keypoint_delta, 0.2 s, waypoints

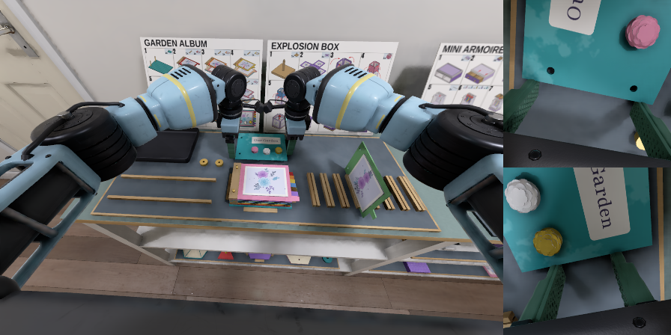R 128 410 429, 1 100 0, 5 0 100, 50. L -61 411 438, -1 100 0, -4 0 -100, 98. Base. Head 3 51. Camera 439, 0 78 63, 100 0 0

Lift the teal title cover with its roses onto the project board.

R508491499496500505495500496 L493491500503500495503499504 B500500500
